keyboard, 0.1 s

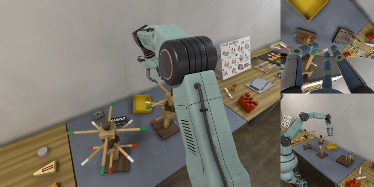R 110 438 625, 39 92 7, 83 -38 41, 32, tips 0 -35 147, 14 13 156, -15 8 156. Base. Head -29 42. Camera 729, 0 68 74, 100 0 0

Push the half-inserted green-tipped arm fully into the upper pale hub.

> x1
